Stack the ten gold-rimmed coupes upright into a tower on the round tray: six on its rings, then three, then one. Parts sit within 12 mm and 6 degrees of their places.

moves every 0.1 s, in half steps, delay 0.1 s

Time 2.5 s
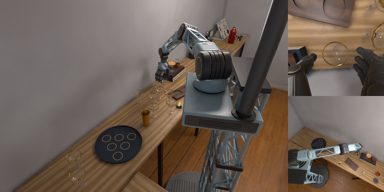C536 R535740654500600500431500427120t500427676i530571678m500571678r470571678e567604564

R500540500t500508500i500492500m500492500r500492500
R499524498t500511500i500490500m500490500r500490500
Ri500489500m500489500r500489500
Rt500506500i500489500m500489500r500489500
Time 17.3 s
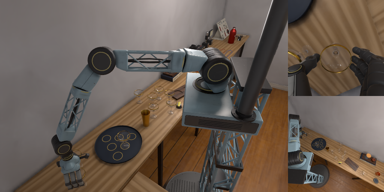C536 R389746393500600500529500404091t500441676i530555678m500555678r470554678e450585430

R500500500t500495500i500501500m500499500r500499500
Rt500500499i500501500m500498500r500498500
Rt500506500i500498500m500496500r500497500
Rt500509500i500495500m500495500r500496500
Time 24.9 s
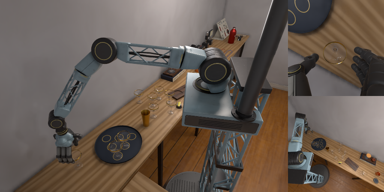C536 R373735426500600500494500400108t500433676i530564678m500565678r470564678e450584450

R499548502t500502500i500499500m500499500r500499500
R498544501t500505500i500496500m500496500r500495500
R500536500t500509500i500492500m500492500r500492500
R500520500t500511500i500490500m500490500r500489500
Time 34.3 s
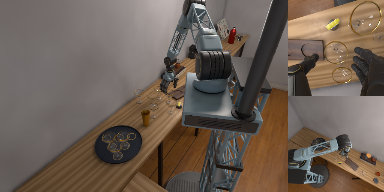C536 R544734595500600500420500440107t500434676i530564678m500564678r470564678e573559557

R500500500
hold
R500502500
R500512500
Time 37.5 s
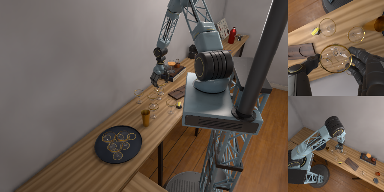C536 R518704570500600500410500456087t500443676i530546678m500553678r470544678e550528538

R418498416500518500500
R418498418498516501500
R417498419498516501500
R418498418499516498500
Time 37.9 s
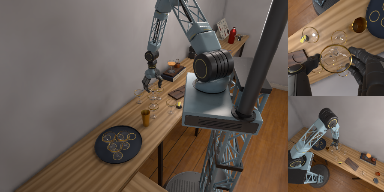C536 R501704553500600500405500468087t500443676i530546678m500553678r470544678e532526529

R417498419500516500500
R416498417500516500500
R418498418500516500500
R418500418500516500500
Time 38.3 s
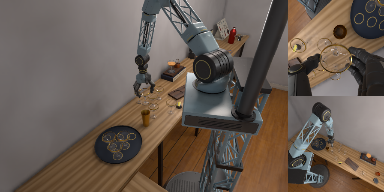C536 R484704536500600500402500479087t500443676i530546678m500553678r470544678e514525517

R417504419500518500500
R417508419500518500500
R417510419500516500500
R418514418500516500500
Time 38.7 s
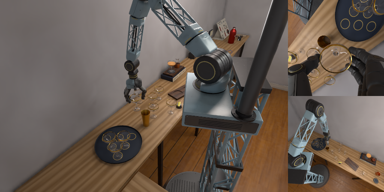C536 R467706520500600500400500491087t500443676i530546678m500553678r470544678e498526504

R419520420500516500500
R420526422501516502500
R422534423501516502500
R425544425500514500500
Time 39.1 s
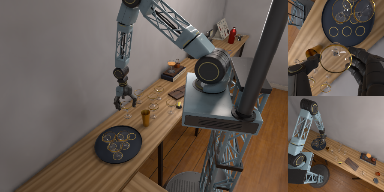C536 R450711504500600500400500503087t500443676i530546678m500553678r470544678e484532491

R430556429500514500500
R437568438501512502500
R452582452501510502500
R464588465501508502500
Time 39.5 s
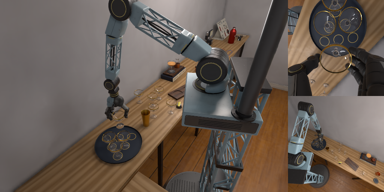C536 R437725491500600500401500512087t500443676i530546678m500553678r470544678e470545480

R481576481
R491554492
R500526500
hold
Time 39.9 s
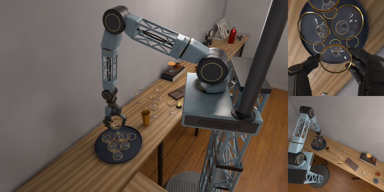C536 R435737488500600500401500514087t500443676i530546678m500553678r470544678e464556479

hold
hold
R501510498
R501522498
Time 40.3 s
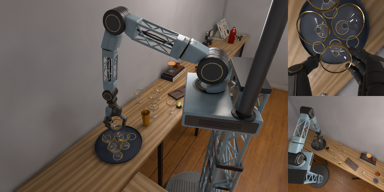C536 R435737488500600500401500514087t500443676i530546678m500553678r470544678e464556479

R503532495
R501532498
R501524498
R502516499t500508500i500497500m500492500r500499500
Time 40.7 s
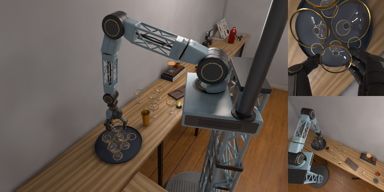C536 R435744487500600500401500514087t500443676i530546678m500553678r470544678e462561479

R500508500t500503500i500499500m500497500r500499500
Rt500499500i500501500m500501500r500501500
hold
Rt500499500i500501500m500501500r500502500
Rt500499500i500502500m500501500
Rt500497500i500504500m500503500r500504500
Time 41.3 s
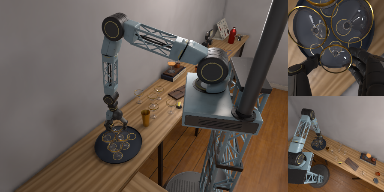C536 R435745487500600500401500514091t500441676i530547678m500555678r470546678e462563479

Rt500493500i500509500m500507500r500509500
Rt500490500i500515500m500509500r500515500
Ri500513500r500515500
Rt500496500
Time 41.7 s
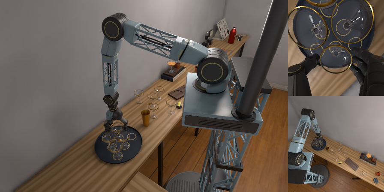C536 R435745487500600500401500514107t500433676i530561678m500563678r470559678e462563479

Rt500499500m500501500
R500498500t500501500
R502482501t500502500
R507460504499502498500
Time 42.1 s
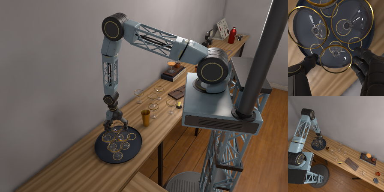C536 R435744487500600500401500514108t500433676i530563678m500564678r470563678e462562479

R522436518500504500500
R540426534500506500500
R560432551500508500500
R573450561498510499500
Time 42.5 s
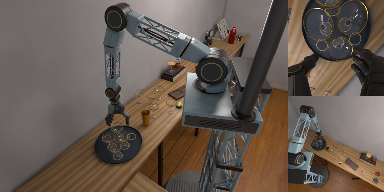C536 R441732492499600501401499517107t500433676i530564678m500564678r470564678e467552481

R582468569499512498500
R583480573499514498500
R587492572500514500500
R587498572500512500500
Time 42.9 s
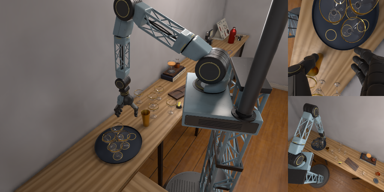C536 R460726508500600500404500527107t500433676i530564678m500564678r470564678e480543497

R587504574500512500500
R587508574499512498500
R589510571499512498500
R587510572500512500500
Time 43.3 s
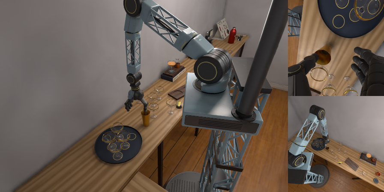C536 R478727523500600500406500535107t500433676i530564678m500564678r470564678e491543513

R585510572500514500500
R587514572500514500500
R584516570500512500500
R579518566500512500500
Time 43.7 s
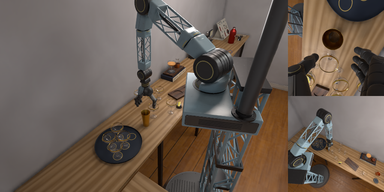C536 R493729536500600500410500543107t500433676i530564678m500564678r470564678e501545524

R560520551500508500500
R540520534502506499500
R519514515
hold
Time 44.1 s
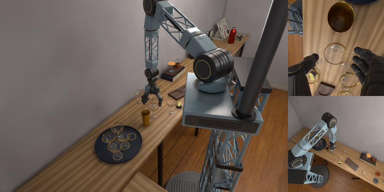C536 R504734545500600500412500548107t500433676i530564678m500564678r470564678e512549535

hold
hold
R501512504
R502524506
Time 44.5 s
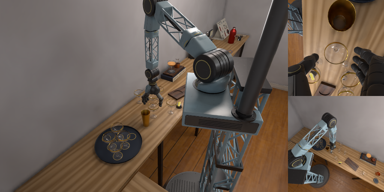C536 R505734546500600500412500548107t500433676i530564678m500564678r470564678e512550535

R502540506
R500546506t500502500i500499500m500499500r500499500
R501546502t500505500i500495500m500496500r500495500
R500536500500500500500t500509500i500492500m500492500r500492500
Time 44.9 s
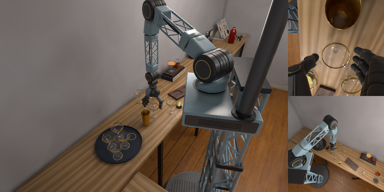C536 R505743547500600500412500548105t500435676i530562678m500563678r470562678e510559538

R500520500t500511500i500490500m500490500r500489500
Rt500509500i500490500m500489500r500490500
R500500500t500495500i500495500m500495500r500495500
Rt500495500i500500499m500500499r500500499
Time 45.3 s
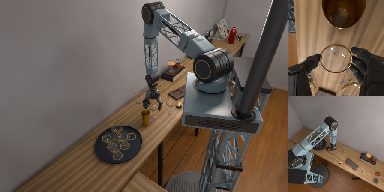C536 R505746547500600500412500548090t500441676i530551678m500555678r470551678e510561539

Rt500499500i500500499m500499500r500499500
Rt500506500i500498500m500497500r500498500
Rt500510500i500496500m500495500r500496500
hold
R500496500t500510500i500494500m500491500r500494500
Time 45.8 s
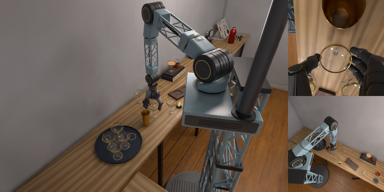C536 R505746547500600500412500548089t500442676i530550678m500554678r470549678e510561539

R500480500i500494500m500490500r500494500
R500456500m500489500
R499424498t500510500i500495500
R499400498
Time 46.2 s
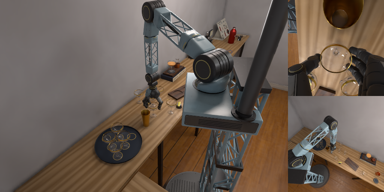C536 R505740547500600500412500548087t500443676i530548678m500554678r470545678e512553536

R499386498
R496384495498502501500
R486388483498506501500
R473398466500512500500
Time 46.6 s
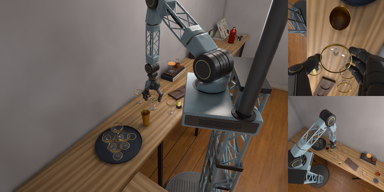C536 R504717546499600500412499548087t500443676i530547678m500554678r470545678e519532527

R455422441499520498500
R441446422499526498500
R434476414499530498500
R431496410500532500500
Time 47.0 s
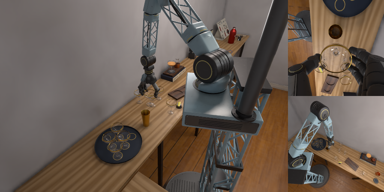C536 R496704535500600500419500559087t500443676i530547678m500554678r470545678e515522515

R428506409500532500500
R429508407498532501500
R429510407498532501500
R430514408500532500500
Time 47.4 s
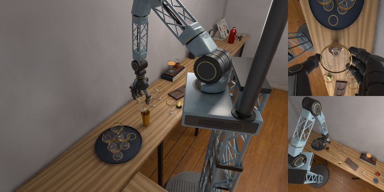C536 R480704514500600500437500578087t500443676i530547678m500554678r470545678e497522497

R431526412500530500500
R436542415500528500500
R449566430500524500500
R459586448500518500500
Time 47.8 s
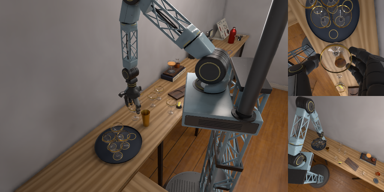C536 R467711497500600500455500589087t500443676i530547678m500554678r470545678e482530484

R473600466498512501500
R483602480499508502500
R493584492
R499558496
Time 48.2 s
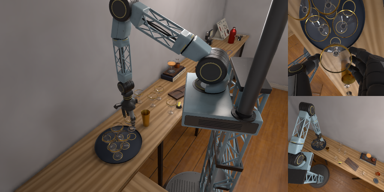C536 R462731490501600499463501593087t500443676i530547678m500554678r470545678e471548487

R499528498501500502500
hold
hold
hold
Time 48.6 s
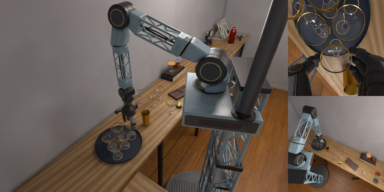C536 R461737490500600500463500593087t500443676i530547678m500554678r470545678e470552488

hold
hold
R500512500
R498524499
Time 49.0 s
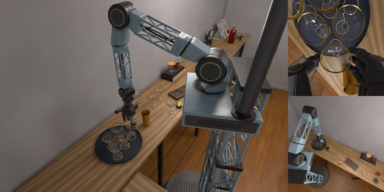C536 R461737490500600500463500593087t500443676i530547678m500554678r470545678e470553488

R497532497
R497530497
R499522498
R500514500t500507500i500497500m500492500r500498500
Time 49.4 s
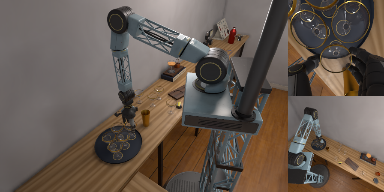C536 R461744489500600500463500593087t500443676i530547678m500554678r470545678e467559489

R501508502t500502500i500499500m500497500r500499500
Rt500499500i500501500m500501500r500501500
hold
Ri500501500m500501500r500502500
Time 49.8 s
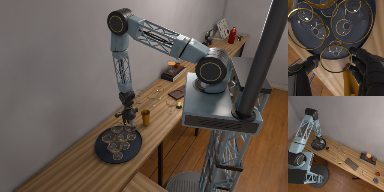C536 R461745489500600500463500593091t500441676i530549678m500556678r470547678e467560490

Rt500499500i500501500m500501500
Rt500497500i500504500m500503500r500503500
Rt500492500i500510500m500507500r500509500
Rt500490500i500515500m500510500r500515500
Rm500507500r500515500
Rt500497500m500502500
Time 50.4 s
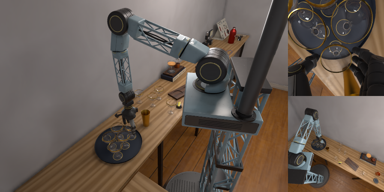C536 R461745489500600500463500593106t500434676i530560678m500563678r470558678e467560490

Ri500502500r500504500
R500498500t500502500
R501482502
R504460507
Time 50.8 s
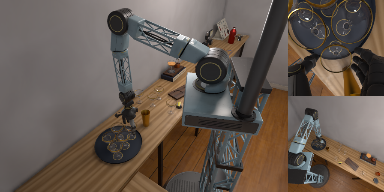C536 R461744489500600500463500593107t500434676i530564678m500564678r470564678e468559490

R512436526500494500500
R525426547500488500500
R534432569500480500500
R541446586499478498500
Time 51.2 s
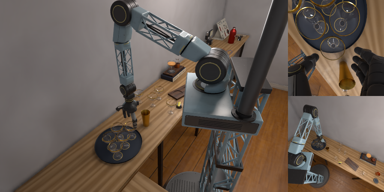C536 R464732496499600500458500591107t500434676i530564678m500564678r470564678e473549491

R546462595499476498500
R548472600500474500500
R550484602500474500500
R548490602500474500500
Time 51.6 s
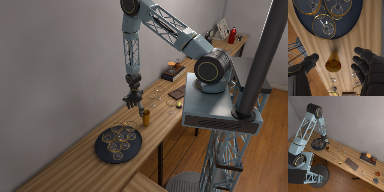C536 R475724518500600500440500580107t500434676i530564678m500564678r470564678e488540507

R550496602500474500500
R550498602500472500500
R550500602500472500500
R550504602500474500500
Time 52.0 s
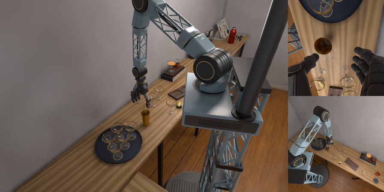C536 R485723539500600500426500567107t500434676i530564678m500564678r470564678e502541522

R548506600500474500500
R548508602500474500500
R550510602500474500500
R550510602500474500500
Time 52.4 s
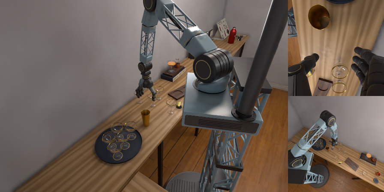C536 R495725560500600499414501551107t500434676i530564678m500564678r470564678e517545535

R549510600502474501500
R549510600502474501500
R549512600501474502500
R548512602500474500500
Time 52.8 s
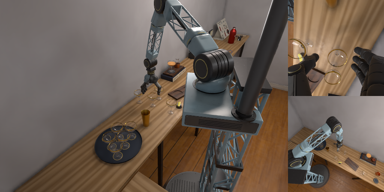C536 R505727581500600500406500534107t500434676i530564678m500564678r470564678e532551546

R550514602500474500500
R548512600500474500500
R548516596501474502500
R545518591502476501500
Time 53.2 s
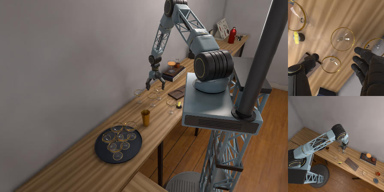C536 R515730601500600499401500516107t500434676i530564678m500564678r470564678e548560554

R536520570502482501500
R521518548502488501500
R511512522502494499500
hold
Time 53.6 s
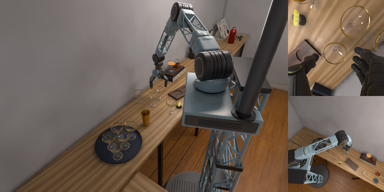C536 R521734612500600500400500506107t500434676i530564678m500564678r470564678e555568558

hold
hold
hold
R500500500
R500506500
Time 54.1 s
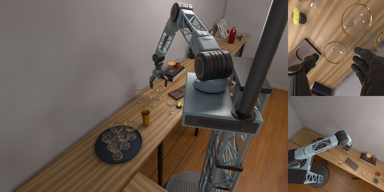C536 R521734612500600500400500506107t500434676i530564678m500564678r470564678e554568558

R500518500
R502532499
R502544501
R502546501t500503500i500497500m500498500r500497500
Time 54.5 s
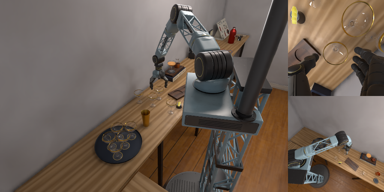C536 R521738612500600500400500506107t500434676i530564678m500564678r470564678e554573559

R502542499t500507500i500493500m500494500r500494500
R500528500t500510500i500490500m500491500r500491500
R500514500t500510500i500489500m500489500r500489500
Ri500495500m500490500r500495500
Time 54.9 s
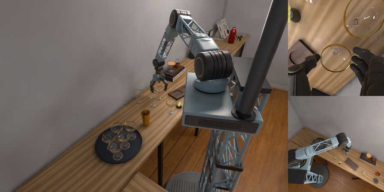C536 R521746613500600500400500506093t500441676i530557678m500557678r470557678e553578560

Rt500493500i500495500m500496500r500495500
Rt500495500i500499500m500499500r500499500
Rt500501500i500498500m500499500r500498500
Rt500508500i500497500m500497500r500497500
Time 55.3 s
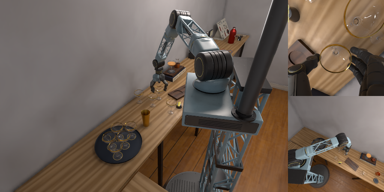C536 R521746613500600500400500506092t500438677i530552678m500554678r470552678e553578560

Rt500509500i500496500m500496500r500496500
Rt500510499i500494499m500493499r500494499
R500488500i500494499m500491499r500494499
R500470500t500509499m500489499
